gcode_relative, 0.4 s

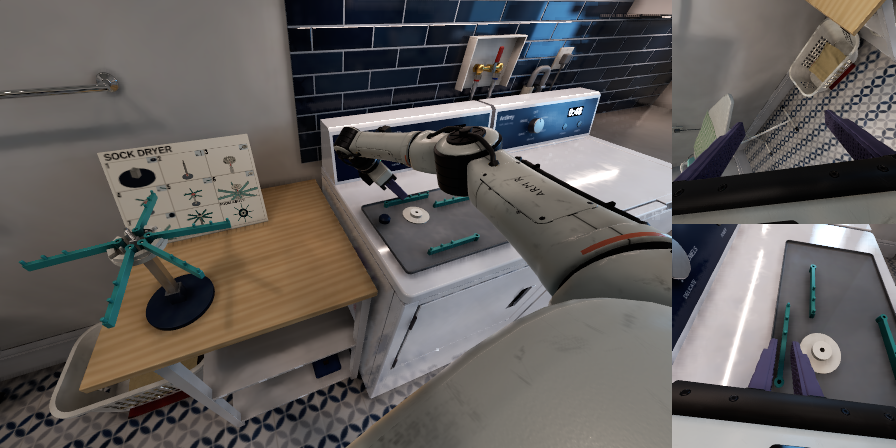R 577 -544 48, -15 -68 -72, -98 21 0, 22. L 382 538 209, 68 20 -71, -51 -56 -65, 128. Base. Camera 142 -44 483, 64 -39 -67, -52 -85 0

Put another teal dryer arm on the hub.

T1 G91 G1 X0.4 Y-0.6 Z-16.6
